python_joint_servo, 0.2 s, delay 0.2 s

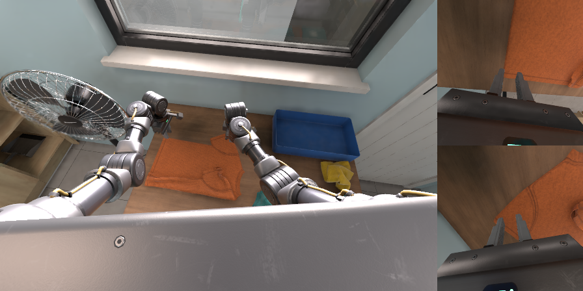R joints 24 -7 -25 71 20 -92 113, 554 -93 72, 9 -2 -100, -95 29 -9, 25. L joints 35 0 0 53 -37 -91 -71, 595 221 67, -5 1 -100, -95 29 5, 25. Torso joints 882. Base. Camera 115 -4 800, 48 -3 -88, -6 -100 0
right.servo_j([0.422, -0.128, -0.443, 1.234, 0.353, -1.603, 1.971])
right.gripper.move(0.025)
left.servo_j([0.608, 0.005, 0.006, 0.933, -0.637, -1.595, -1.240])
left.gripper.move(0.025)
torso.move(0.882)
base.move(0.000, 0.000, 0.000)

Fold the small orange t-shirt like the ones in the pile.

right.servo_j([0.514, -0.189, -0.345, 1.017, 0.298, -1.517, 1.925])
right.gripper.move(0.028)
left.servo_j([0.660, 0.028, -0.026, 0.803, -0.584, -1.535, -1.246])
